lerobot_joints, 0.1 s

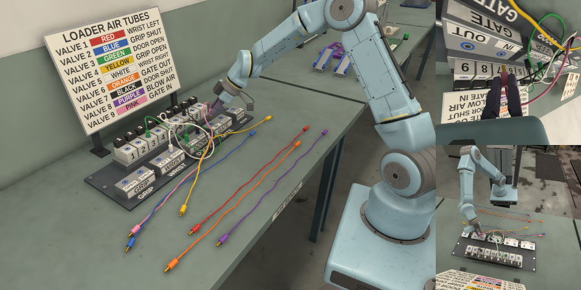R joints 35 37 26 99 24 32 -88, 656 -87 950, 49 36 -79, -59 80 0, 12. Torso joints 470. Base. Camera 160 735 1472, 42 -71 -57, -87 -49 -3
{"j1.pos": 35.1, "j2.pos": 36.7, "j3.pos": 26.0, "j4.pos": 98.6, "j5.pos": 24.2, "j6.pos": 31.6, "j7.pos": -87.8, "grip.pos": 16, "t1.pos": 469.7, "forward.pos": 0.0, "left.pos": 0.0, "turn_left.pos": 0.0}

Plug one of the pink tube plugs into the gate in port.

{"j1.pos": 35.3, "j2.pos": 38.0, "j3.pos": 26.4, "j4.pos": 98.8, "j5.pos": 24.6, "j6.pos": 30.2, "j7.pos": -88.2, "grip.pos": 0, "t1.pos": 469.8, "forward.pos": 0.0, "left.pos": -0.1, "turn_left.pos": 0.0}
